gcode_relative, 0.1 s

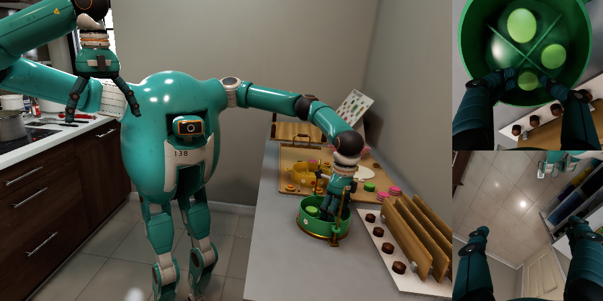R 288 -301 357, 0 0 -100, 0 100 0, 126, tips 0 -75 146, 12 74 147, -12 74 147. L 587 246 44, 0 0 -100, -9 100 0, 37, tips 0 27 146, 12 -26 147, -12 -26 147. Base. Camera 984 -420 519, -77 52 -36, 55 83 3

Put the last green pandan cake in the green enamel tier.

T2 G91 G1 X0.0 Y0.0 Z13.0 A0.0 B0.0 C0.0 S41.4
T2 M100 (thumb) 0.0 3.4 0.0
T2 M100 (index) 0.0 -3.4 0.1
T2 M100 (middle) 0.0 -4.3 0.1
